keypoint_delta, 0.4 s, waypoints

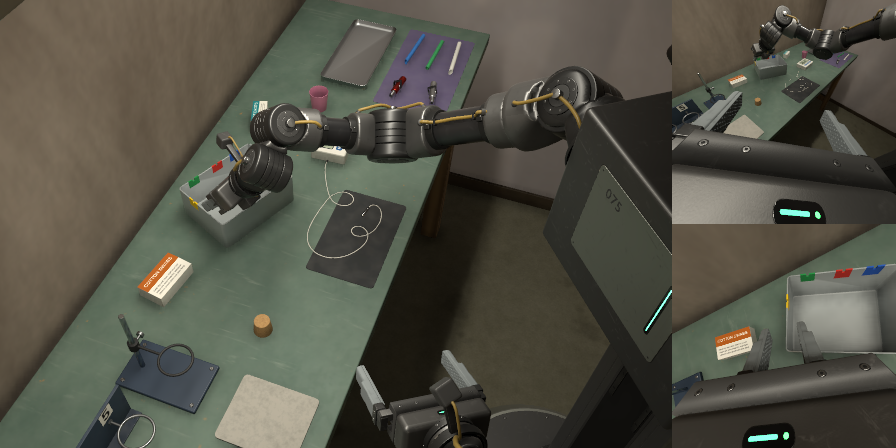R -243 1027 926, -57 75 33, 55 5 83, 36. L 90 810 431, -31 34 89, 95 15 27, 110. Camera 1169, 0 77 64, 100 0 0

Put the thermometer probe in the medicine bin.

R470516492524512529540507515 L500500500
